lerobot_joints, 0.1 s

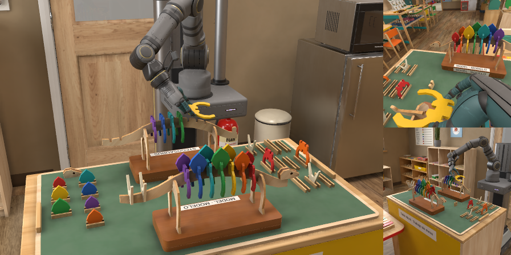R joints 23 26 -22 98 55 72 -43, 447 -146 210, -18 69 -70, 95 -7 -31, 27, tips 13 12 105, 12 67 106, 5 37 55. Torso joints 498. Base. Camera 1583 -530 653, -87 30 -39, 32 95 0
{"j1.pos": 22.8, "j2.pos": 26.1, "j3.pos": -22.5, "j4.pos": 97.6, "j5.pos": 55.0, "j6.pos": 72.4, "j7.pos": -43.1, "grip.pos": 34, "thumb_x.pos": 12.9, "thumb_y.pos": 12.2, "thumb_z.pos": 104.6, "index_x.pos": 12.4, "index_y.pos": 66.8, "index_z.pos": 105.5, "middle_x.pos": 5.4, "middle_y.pos": 37.4, "middle_z.pos": 55.3, "t1.pos": 497.9, "forward.pos": 0.0, "left.pos": 0.0, "turn_left.pos": 0.0}

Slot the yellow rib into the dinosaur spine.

{"j1.pos": 17.2, "j2.pos": 19.2, "j3.pos": -23.7, "j4.pos": 102.1, "j5.pos": 47.5, "j6.pos": 62.1, "j7.pos": -44.1, "grip.pos": 15, "thumb_x.pos": 14.0, "thumb_y.pos": 18.1, "thumb_z.pos": 103.9, "index_x.pos": 13.4, "index_y.pos": 61.7, "index_z.pos": 104.7, "middle_x.pos": 5.5, "middle_y.pos": 37.4, "middle_z.pos": 55.2, "t1.pos": 497.9, "forward.pos": 0.0, "left.pos": 0.1, "turn_left.pos": 0.0}
